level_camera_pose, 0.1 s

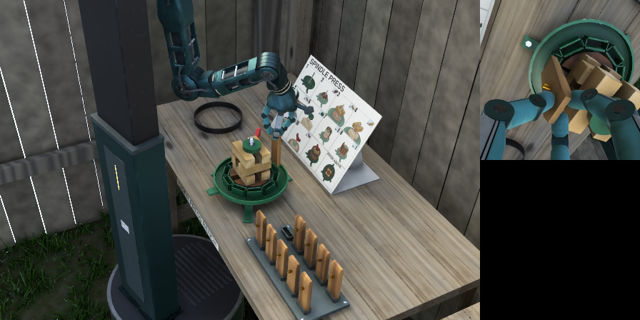R 117 1091 1491, -13 99 -6, -89 -15 -43, 16, tips 0 -15 153, 14 8 153, -14 8 154. Base. Camera 1302, 0 63 78, 100 -1 0
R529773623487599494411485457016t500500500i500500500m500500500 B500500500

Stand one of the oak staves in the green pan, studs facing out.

R528774622485599492411483458001t500515493i492495496m508495496
